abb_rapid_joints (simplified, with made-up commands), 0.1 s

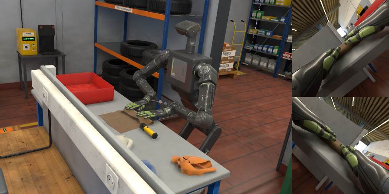R joints 24 47 -84 125 -44 -60 89, 374 -75 817, 54 19 -82, 78 27 57, 32, tips 55 104 75, 26 146 93, 4 154 100, -18 148 94, -40 123 85. L joints 34 36 -99 124 -43 -85 94, 358 53 818, 55 -9 -83, -82 13 -56, 31, tips 56 -104 74, 26 -147 93, 5 -154 101, -18 -147 94, -40 -124 84. Torso joints 431. Base. Camera 1341 1493 1670, -52 -78 -36, -85 53 8
T_ROB_R: MoveAbsJ [24.2,46.5,-83.8,124.9,-44.5,-60.3,89.2], v10, fine, tool0;
T_ROB_R: g_MoveTo 31.6;
T_ROB_R: Set_thumb [55.3,103.9,74.7];
T_ROB_R: Set_index [26.2,146.5,93.0];
T_ROB_R: Set_middle [4.0,154.5,100.2];
T_ROB_R: Set_ring [-18.5,147.6,94.3];
T_ROB_R: Set_little [-39.7,122.6,85.3];
T_ROB_L: MoveAbsJ [33.8,36.0,-99.0,124.5,-43.0,-84.9,94.0], v10, fine, tool0;
T_ROB_L: g_MoveTo 31.1;
T_ROB_L: Set_thumb [55.8,-104.0,74.1];
T_ROB_L: Set_index [26.4,-146.6,93.0];
T_ROB_L: Set_middle [4.7,-153.6,101.0];
T_ROB_L: Set_ring [-17.8,-147.0,94.3];
T_ROB_L: Set_little [-40.4,-123.9,83.6];
Set_torso [431.1];
Set_base [0.0,0.0,0.0];

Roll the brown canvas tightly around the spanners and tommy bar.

T_ROB_R: MoveAbsJ [24.4,46.5,-83.9,124.7,-43.2,-60.2,88.7], v50, fine, tool0;
T_ROB_R: g_MoveTo 29.2;
T_ROB_R: Set_thumb [55.1,103.8,74.7];
T_ROB_R: Set_index [27.2,141.6,98.9];
T_ROB_R: Set_middle [4.5,153.8,101.7];
T_ROB_R: Set_ring [-17.4,143.5,98.9];
T_ROB_R: Set_little [-39.8,121.8,86.1];
T_ROB_L: MoveAbsJ [33.8,36.0,-99.0,124.3,-41.8,-84.5,94.0], v50, fine, tool0;
T_ROB_L: g_MoveTo 28.2;
T_ROB_L: Set_thumb [55.7,-104.2,74.7];
T_ROB_L: Set_index [27.4,-141.9,97.8];
T_ROB_L: Set_middle [4.5,-153.1,102.0];
T_ROB_L: Set_ring [-17.6,-144.1,98.0];
T_ROB_L: Set_little [-39.8,-122.5,86.1];
